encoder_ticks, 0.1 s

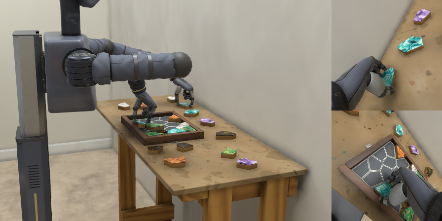R joints 92 5 -105 119 66 -82 101, 329 65 38, -28 -13 -95, 91 27 -31, 29, tips 15 16 124, 14 75 125, 6 45 64, -10 42 58, -21 41 52. L joints 78 62 -92 80 97 -40 -17, 615 367 19, 0 0 -100, -87 49 0, 32, tips 15 -14 124, 15 -78 125, 6 -43 74, -10 -40 66, -22 -39 60. Torso joints 694. Base. Camera -54 -1759 623, 25 93 -28, 97 -26 1
3096,2104,855,3405,2795,1120,3192,29,15,16,124,14,75,125,6,45,64,-10,42,58,-21,41,52,2935,2753,999,2955,3149,1589,1860,32,15,-14,124,15,-78,125,6,-43,74,-10,-40,66,-22,-39,60,694,0,0,2048

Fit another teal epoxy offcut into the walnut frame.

3096,2104,855,3405,2795,1120,3192,34,15,13,124,14,80,125,6,44,66,-10,42,59,-21,41,53,2935,2753,999,2955,3149,1589,1860,31,15,-15,124,15,-76,125,6,-43,74,-10,-40,65,-21,-39,60,694,0,0,2048
